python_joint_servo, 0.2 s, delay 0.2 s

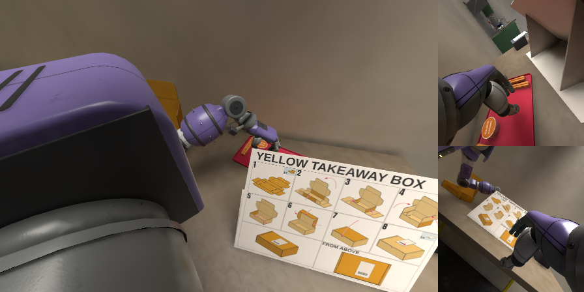R joints -12 24 47 124 117 -83 -75, 258 -269 897, 31 53 -79, 39 69 62, 62, tips 15 8 124, 21 85 125, 4 86 125, -12 86 122. L joints 33 46 10 109 74 -75 -29, 477 307 888, 10 -11 -99, -76 63 -15, 30, tips 15 -24 124, 21 -69 125, 4 -69 126, -13 -69 122. Torso joints 408. Base. Head 59 44. Camera 136 71 1292, 37 62 -69, 86 -51 0
right.servo_j([-0.208, 0.417, 0.814, 2.166, 2.044, -1.455, -1.314])
right.gripper.move(0.062)
right.move_thumb(0.015, 0.008, 0.124)
right.move_index(0.021, 0.085, 0.125)
right.move_middle(0.004, 0.086, 0.125)
right.move_ring(-0.012, 0.086, 0.122)
left.servo_j([0.576, 0.805, 0.168, 1.902, 1.283, -1.315, -0.507])
left.gripper.move(0.030)
left.move_thumb(0.015, -0.024, 0.124)
left.move_index(0.021, -0.069, 0.125)
left.move_middle(0.004, -0.069, 0.126)
left.move_ring(-0.013, -0.069, 0.122)
torso.move(0.408)
base.move(0.000, 0.000, 0.000)
head.move(1.034, 0.766)

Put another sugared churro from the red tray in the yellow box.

right.servo_j([-0.207, 0.417, 0.815, 2.166, 2.045, -1.455, -1.315])
right.move_thumb(0.015, 0.009, 0.124)
right.move_index(0.021, 0.085, 0.126)
right.move_middle(0.004, 0.086, 0.126)
left.servo_j([1.003, 0.652, -0.148, 1.504, 1.318, -1.359, -0.813])
left.move_thumb(0.015, -0.024, 0.125)
left.move_index(0.021, -0.069, 0.126)
left.move_middle(0.004, -0.068, 0.126)
left.move_ring(-0.013, -0.069, 0.121)
head.move(1.032, 0.767)
